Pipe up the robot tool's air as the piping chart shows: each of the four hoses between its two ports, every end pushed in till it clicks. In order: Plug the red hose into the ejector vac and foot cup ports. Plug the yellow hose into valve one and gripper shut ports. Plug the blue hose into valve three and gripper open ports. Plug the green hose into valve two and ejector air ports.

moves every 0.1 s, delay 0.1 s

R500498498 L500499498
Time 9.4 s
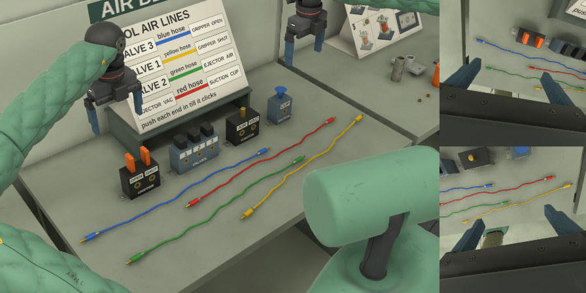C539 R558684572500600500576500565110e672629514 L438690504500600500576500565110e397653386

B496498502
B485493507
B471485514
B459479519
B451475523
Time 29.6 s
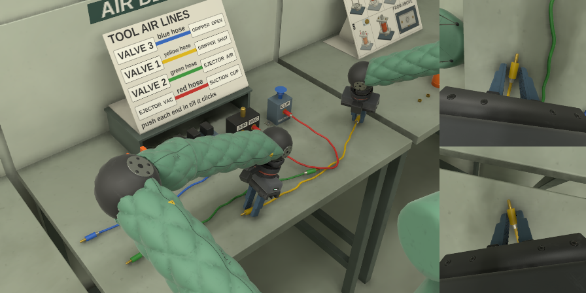C539 R615760601515595528589500454012e694643518 L520760496474595484447500585012e460659414

hold
hold
R504483494e501497498 L503483494
R510468487e507486487 L507468489
R519460474e511474476 L512462483
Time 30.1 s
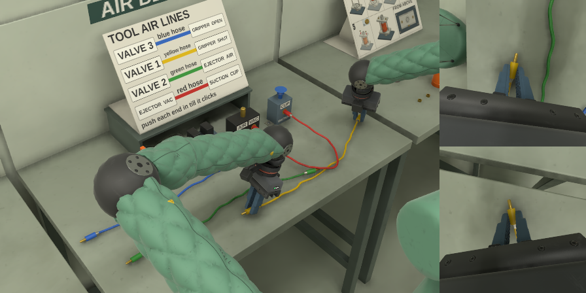C539 R617755599515595528589500454012e697640514 L521754495474595484447500585012e460656412

R527464464500500500500e517474470 L515466479
R531470460e522478467 L516471478
R533474460e523482466 L515474479
R533476461e521481464 L515477480
R531476460e520481462 L514476480
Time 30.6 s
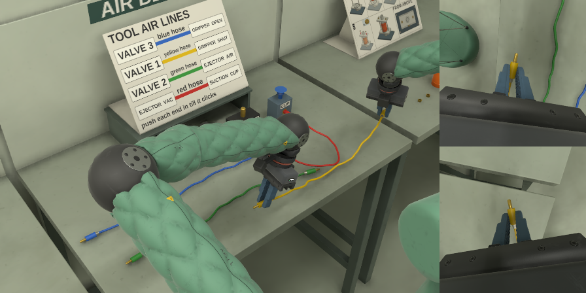C539 R632740581514595528589501454012e709625493 L529740484474595484447500585012e461646406

R524475456499498500500e519482461 L511476480500502500500
R512476456500496500500 L505477482501505500500
R486483463500493501500 L493484491502509501500
R461493474501490502500 L480493502502513501500
R445500483500488503500 L473500510502515501500
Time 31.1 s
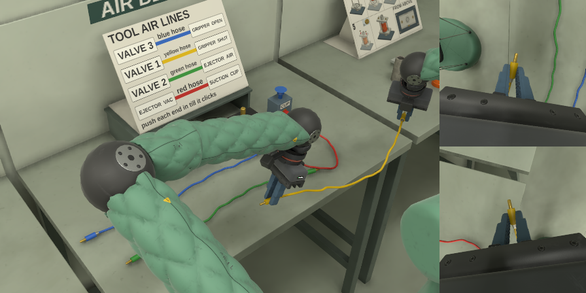C539 R631731562510595530593502462012e715619479 L528731479471595489457497590012e458642399

R443502486500488503500e484511531 L472502512503515501500
R443501486501488503500e481510532 L473501510503515502500
R442500483501487504500e478510533 L473499508503515502500
R442499483501487504500 L473499508504515501500
R442499485501488504500 L474500509504515500500
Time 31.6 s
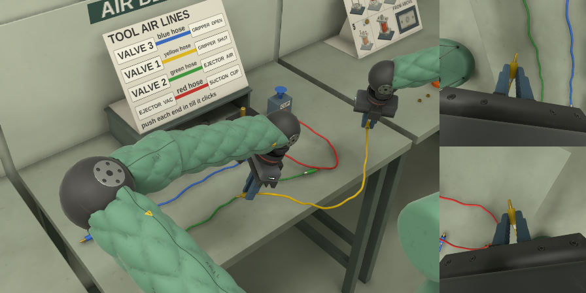C539 R605732556500595532598506481012e709621489 L516732484468595500480493598012e453644394

R443500486501489504500 L474501510503515500500e486510488
R442501486500488504500 L473501511503515500500
R443501485500488504500e462503530 L474501511504515500500
R443500485500488504500e458500527 L475501509504515500500
R443499484500488504500e455499525 L474500509503515500500
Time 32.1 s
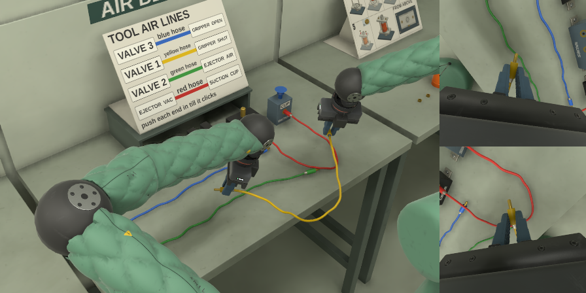C539 R573733548487594531599512503012e690622505 L501734491470594515510487599012e443650384

R442500484500487504500e453500524 L474500509503515500500
R442501484500487504500e451500522 L475500510503515499500
R442501484499488504500e451503522 L475500510504515499500
R442500484499488504500e455510524 L475500510504515499500
R443500484499488504500e459520529 L475500510504514499500
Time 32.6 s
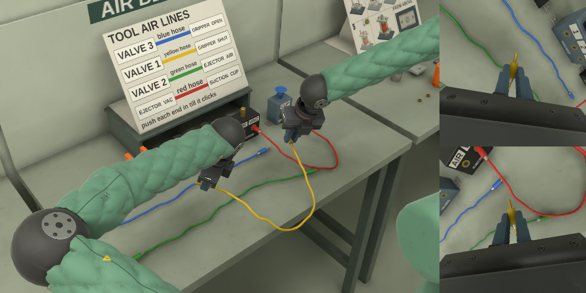C539 R544734540476594526596518524012e668622515 L487735496477593527535482592012e436657375

R443500485499488504500e460525530 L475501510503515499500
R444500485499488504500e457522526 L475501509503515499500
R442500484499487504500e455525526 L475501509503515498500
R442500483499488504500e453522522 L475500508503514498500
R443501483499488503500e453526522 L475500509503515498500
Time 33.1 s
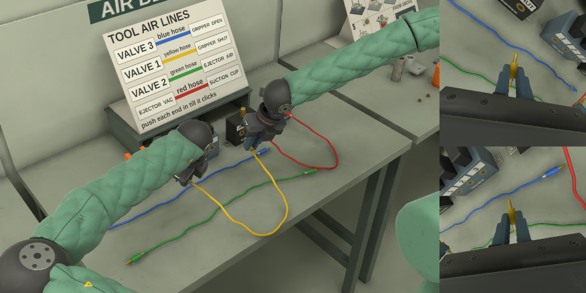C539 R518735534468593519588522541012e653630524 L476736501487593536555477580012e431663369

R443500484499488503500e453529521 L476501509503515498500
R445503485498488503500 L477502509502514498500
R447506487498489504500 L477506509502513498500
R457515491499491503500 L480515509502511498500
R468524497499494502500 L484525509502507499500
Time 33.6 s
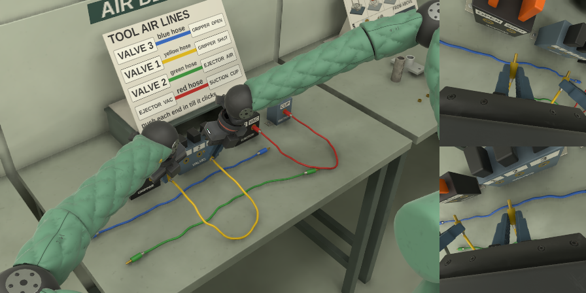C539 R490738527460591509577528557012e631639532 L463738507500591541572472563012e426673364

R481530502 L490529508501504500500
R491527504 L495527506e500518511
R498516502 L498516502
R500505500
L501498498
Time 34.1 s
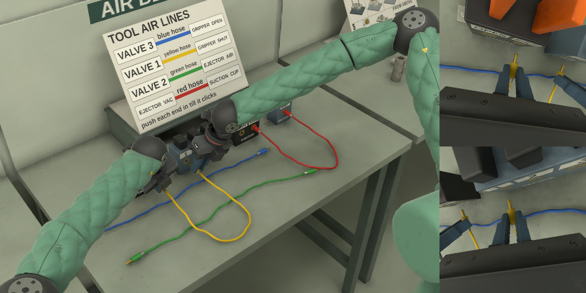C539 R482750528459591507575529560012e620645534 L459751510503591542575471559012e425681366

hold
hold
hold
R500499500
R500499499 L500498500
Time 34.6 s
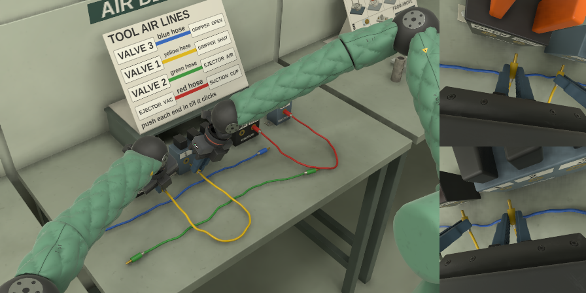C539 R482750528459591507575529560012e620645534 L459751510503591541575471559012e425682366

R501499499
hold
L500499498
hold
hold
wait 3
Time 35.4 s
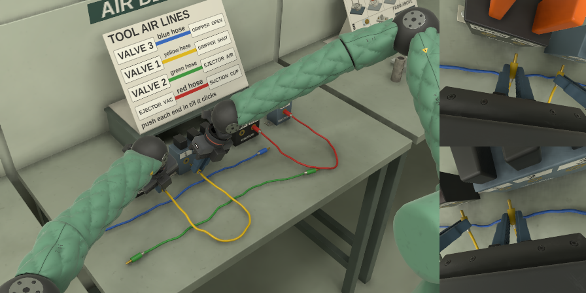C539 R483751528459591507575529560012e620645534 L459751510502591542575471559012e425682366

hold
R496498503 L497498502
R493497506501500501500 L494498506500499500500
R493497507 L494498506
R495498505 L495498504
R497498502 L497498502
R498498501 L498498502
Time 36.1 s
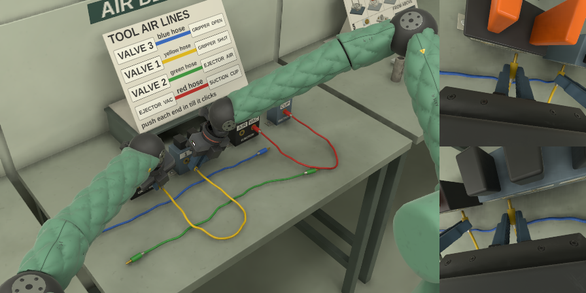C539 R480750531458591508575529560012e618646534 L457751513502591541575471560012e426682368

R498498502 L498498502
R497498502 L497498502
L498499501
R499498501
hold
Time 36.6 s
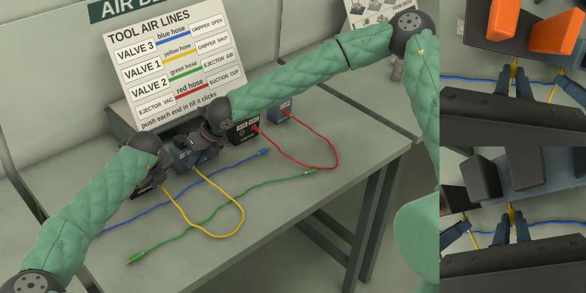C539 R479750532458591507574529560012e617647534 L456750514502591541575471560012e426683369

hold
L499499500
R498498502 L498499502
R496498503 L496499503
R495498505 L495499505
R495498505 L495499505
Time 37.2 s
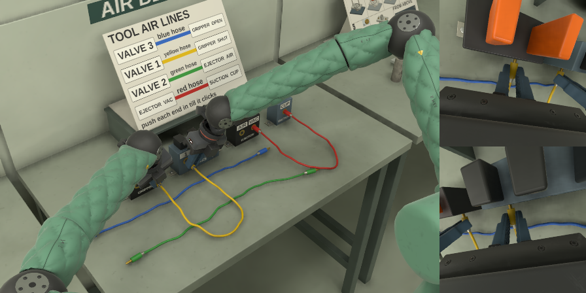C539 R478750534459591507575529560012e616647535 L455750516503591541575471560012e426683370

R495498505 L495499505
R494499506 L494499506
R494499506 L494499506
hold
hold
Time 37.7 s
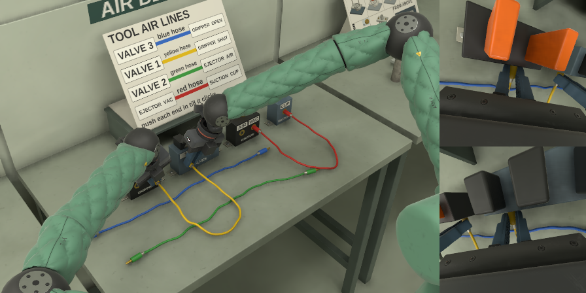C539 R477750535459591507575529560012e615648535 L454750517503591540575471560012e427684372

R499499501 L499499501
R500499499501500501518 L500499499501500501518
hold
hold
L501498498
R502494496 L502494496501500500500
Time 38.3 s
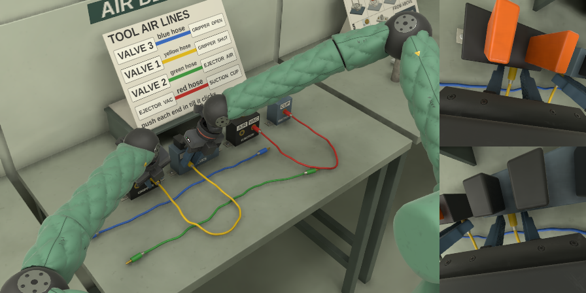C539 R477751535459591507575529560030e616648535 L454751517503591541575471560030e426684371

R506481491 L505483492
R510469488501501500500e507493498 L507472488500499500500
R516465491501507499500 L504466483500494501500
R521471497501513498500 L497468479499488502500
R521481504501517497500e504490495 L489480479498484502500e502482492
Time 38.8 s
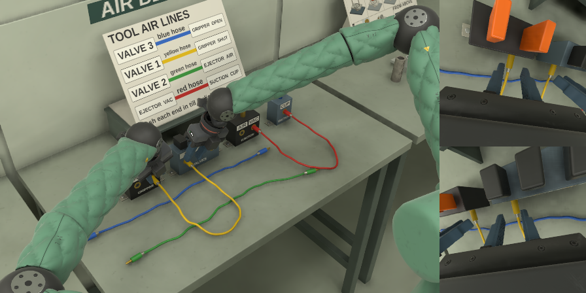C539 R480741532459591509577529558030e621643533 L456742513501591541573471562030e426678367

R519491508502518497500e501503501 L484491482497483502500e503486497
R518498511502519497500e498503501 L482498485497482502500
R518499511501519496500e494498498 L481499485497482502500
R519498510501519496500e494501501 L482498483497482502500
R519498509501519496500e497509505 L482498481497482502500
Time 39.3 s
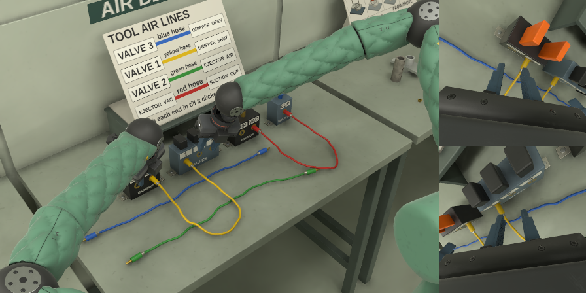C539 R490737536469592523592523531030e625638530 L448737505486592535552477582030e427669362

R519499510501519497500e495507504 L483498482497482502500
R519500510501519496500e492501500 L482499483496482501500
R519499510500519496500e491498498 L482499484496482501500
R519499509500519496500e493506503 L482499483496482501500
R519498509500519497500e496513507 L483498483497482501500
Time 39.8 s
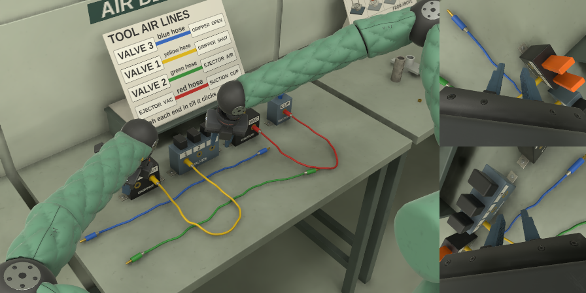C539 R501737543486594532599516495030e627638531 L438737495473594522521484596030e428664361

R519498509500519497500e495511506 L484498483497482501500
R519499508499519496500e492505502 L484500482496482500500
R518498508499518496500 L483499483496482500500
R518499508499518497500 L483498483497483500500
R519499508499519497500 L484499482497483500500
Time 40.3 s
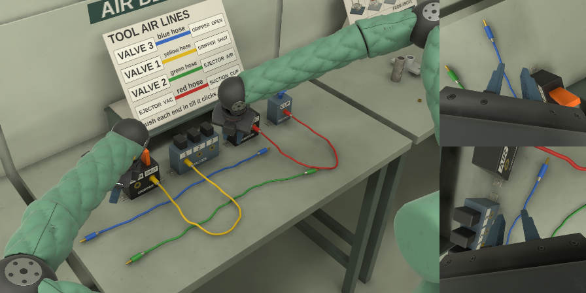C539 R510737548502595533592511463030e628639531 L429737487468595507490490599030e429662360

R519499508498519497500 L485499482496482499500
R519499508498519497500 L484500482496481499500
R519500507498519497500 L484500483497482499500
R518501507498519497500e493507503 L485501483497482499500
R518504507498518497500e494509505 L485504483497482498500
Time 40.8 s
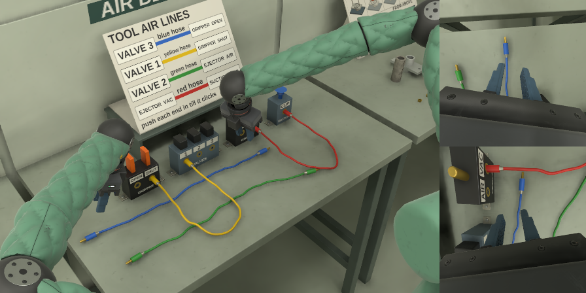C539 R520738552517595526575505434030e629638531 L421738479470595491459496591030e428662359

R517508506498517497500e493510506 L486509484497484498500
R512515504498512498500 L490516488498489499500
R506521501499507499500 L496521494499494500500
R503516500 L499516497
R501505499
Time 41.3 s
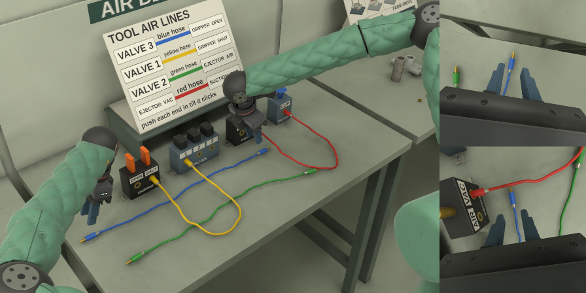C539 R526746555525595518559500419030e629642533 L416745474475595482441500581030e427666359

hold
L501498498
hold
hold
L499515499e500510511
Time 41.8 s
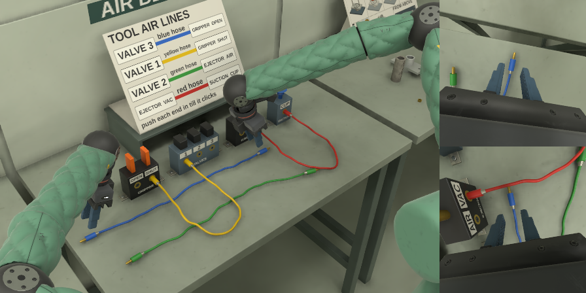C539 R526746555525595518559500419030e629642533 L416746474475595482441500581030e427666359

L499530498500499500500
L499535497
L499527498
L500515498
hold
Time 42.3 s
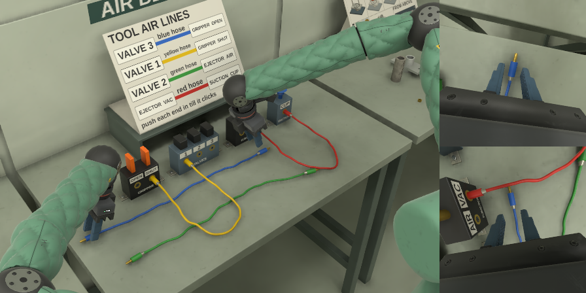C539 R526746555525595518559500419030e629642533 L416760474475595481440500580030e426672361

L501499499
L501499499500500500470
L500499499
hold
hold
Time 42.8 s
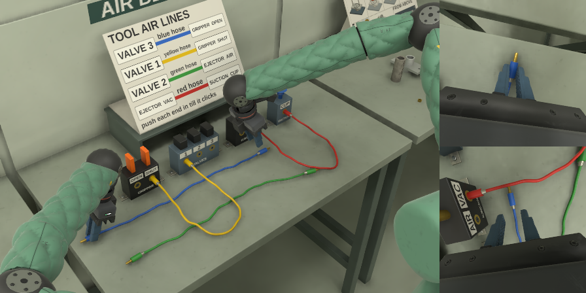C539 R526746555525595518559500419030e629642533 L416760474475595481440500580012e426672361

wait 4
L500498498
hold
hold
hold
L495490494
L488483489
L484483486
L485490487
